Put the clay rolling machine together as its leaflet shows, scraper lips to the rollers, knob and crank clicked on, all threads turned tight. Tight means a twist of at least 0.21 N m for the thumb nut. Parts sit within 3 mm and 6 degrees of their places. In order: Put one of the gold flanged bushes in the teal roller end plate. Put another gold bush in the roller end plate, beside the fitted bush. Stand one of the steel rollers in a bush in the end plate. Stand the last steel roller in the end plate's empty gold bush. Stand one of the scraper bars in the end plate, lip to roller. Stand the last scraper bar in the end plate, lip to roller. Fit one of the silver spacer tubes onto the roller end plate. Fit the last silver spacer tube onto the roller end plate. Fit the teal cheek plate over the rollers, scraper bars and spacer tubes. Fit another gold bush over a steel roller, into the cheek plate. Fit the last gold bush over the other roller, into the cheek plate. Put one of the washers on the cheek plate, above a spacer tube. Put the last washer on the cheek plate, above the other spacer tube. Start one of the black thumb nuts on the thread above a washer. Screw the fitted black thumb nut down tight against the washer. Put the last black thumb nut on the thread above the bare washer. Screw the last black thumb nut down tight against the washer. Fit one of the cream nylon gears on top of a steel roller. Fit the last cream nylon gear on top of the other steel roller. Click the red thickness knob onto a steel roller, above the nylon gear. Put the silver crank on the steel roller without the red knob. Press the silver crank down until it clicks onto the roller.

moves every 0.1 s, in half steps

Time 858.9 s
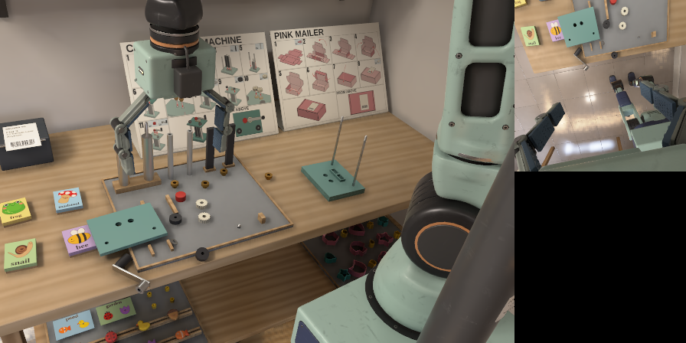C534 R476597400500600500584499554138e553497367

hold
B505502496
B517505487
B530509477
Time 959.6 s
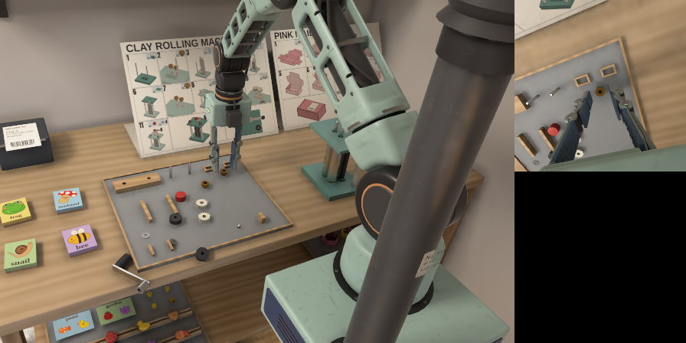C534 R493661493501600500592500539036e518532431

R499522501
hold
R500504500
R501500499500500500464
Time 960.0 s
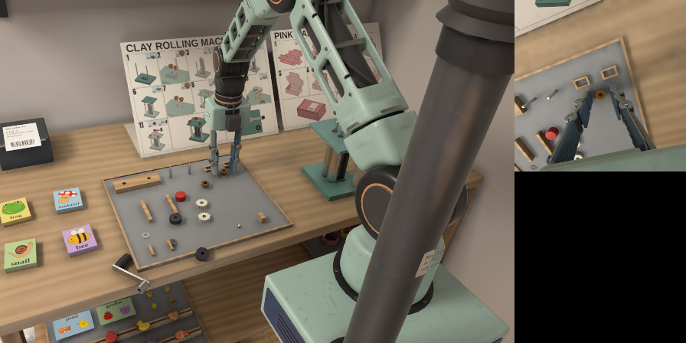C534 R493663493501600500592500539036e518534433

hold
hold
hold
hold
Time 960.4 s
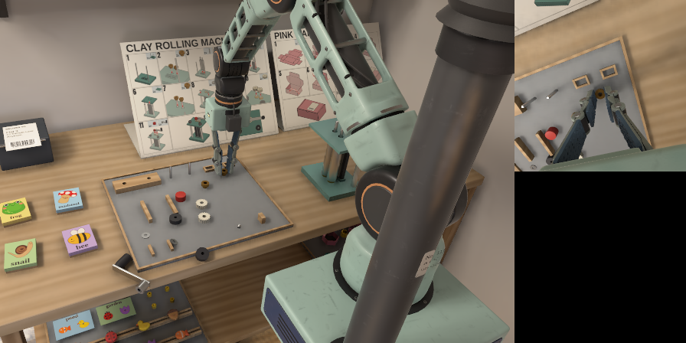C534 R493663493501600500592500539018e518534433

hold
hold
hold
R503472500
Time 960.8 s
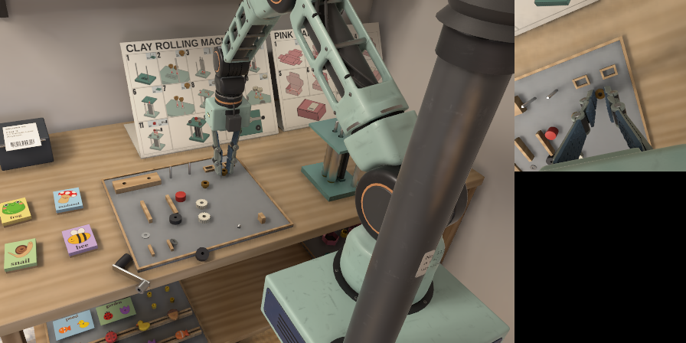C534 R493663493501600500592500539018e518534433

R511442500
R533418500500498500500
R555414501
R572416501
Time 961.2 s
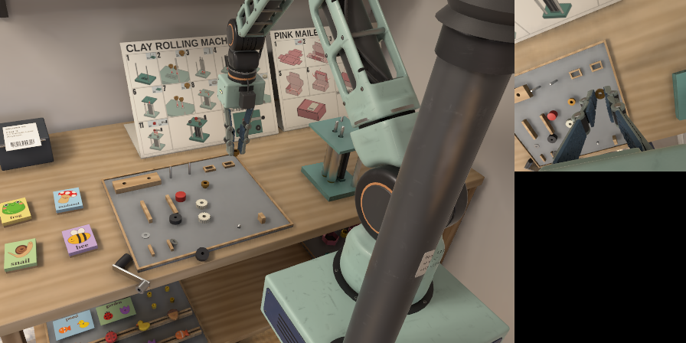C534 R502645493500600500592500540018e524524427

R581424502499498499500
R585430503
R589434502499498499500
R591440501
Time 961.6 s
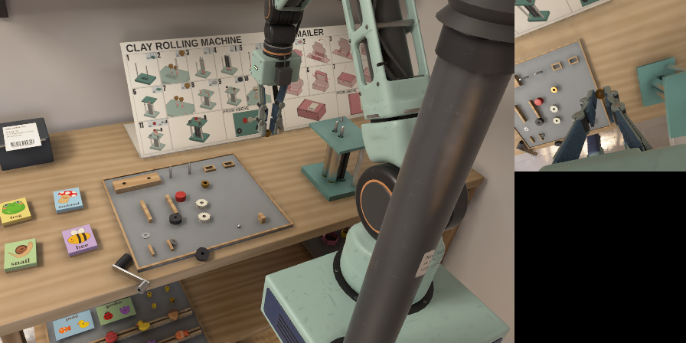C534 R521630494500600500591500541018e535514421

R593442501499498499500
R595446502
R598450502
R600454502500498500500
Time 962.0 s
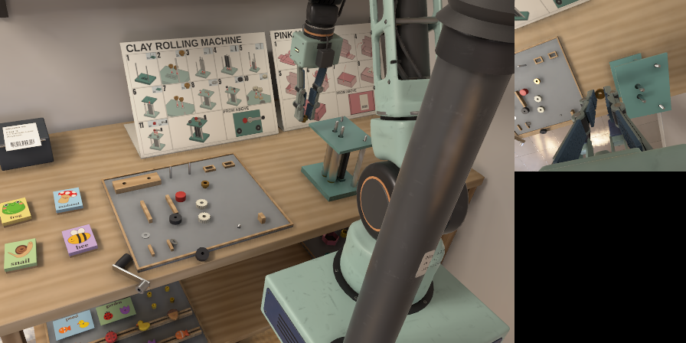C534 R539620494501600500591499542018e545509416

R600460502
R593474501499498499500
R581492502
R552514503
